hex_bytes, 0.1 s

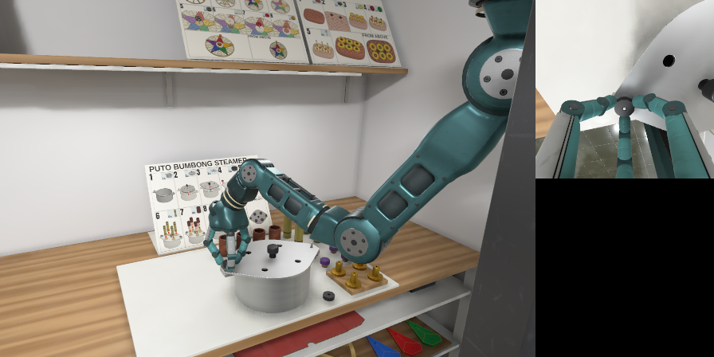R -85 446 789, 0 100 0, 95 0 -30, 27, tips 0 -23 152, 19 11 151, -18 10 151. Base. Camera 573, 1 28 96, 100 -2 0

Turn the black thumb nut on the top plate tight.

8008008007FA802546CD480080080080C814804800800800800800800
